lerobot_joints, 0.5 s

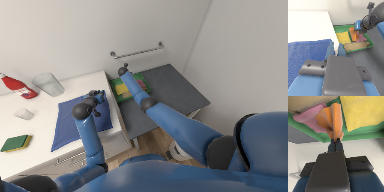R joints -23 54 45 -23 -71 -157, 789 -1 879, 57 -16 -81, 1 98 -18, 6. L joints 2 4 139 9 -81 -6, 557 197 999, 88 -13 -47, -14 -99 0, 16. Torso joints 569. Base. Head -10 52. Camera 104 -13 1488, 60 -11 -79, -17 -98 0
{"right_j1.pos": -23.2, "right_j2.pos": 53.7, "right_j3.pos": 45.1, "right_j4.pos": -23.1, "right_j5.pos": -70.6, "right_j6.pos": -157.1, "right_grip.pos": 7, "left_j1.pos": 1.9, "left_j2.pos": 3.7, "left_j3.pos": 139.1, "left_j4.pos": 9.1, "left_j5.pos": -81.1, "left_j6.pos": -6.1, "left_grip.pos": 17, "t1.pos": 568.7, "forward.pos": 0.0, "left.pos": 0.0, "turn_left.pos": 0.0, "pan.pos": -10.1, "tilt.pos": 52.1}

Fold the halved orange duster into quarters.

{"right_j1.pos": -21.1, "right_j2.pos": 57.5, "right_j3.pos": 47.2, "right_j4.pos": -20.2, "right_j5.pos": -81.5, "right_j6.pos": -154.4, "right_grip.pos": 7, "left_j1.pos": 1.9, "left_j2.pos": 3.7, "left_j3.pos": 139.1, "left_j4.pos": 9.1, "left_j5.pos": -81.1, "left_j6.pos": -6.1, "left_grip.pos": 17, "t1.pos": 568.7, "forward.pos": -0.2, "left.pos": -0.1, "turn_left.pos": 0.0, "pan.pos": -10.1, "tilt.pos": 52.1}
